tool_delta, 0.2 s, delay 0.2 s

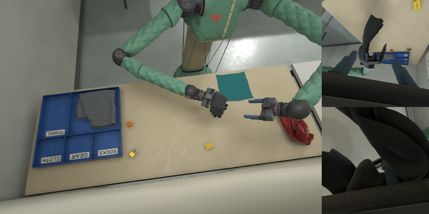R 344 899 382, 90 -11 -42, 38 -26 89, 35. L 453 854 330, -63 71 30, -43 0 -90, 85. Base. Camera 1237, -2 93 37, 100 2 0

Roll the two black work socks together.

R500500500500500500501 L500500500 B500500500
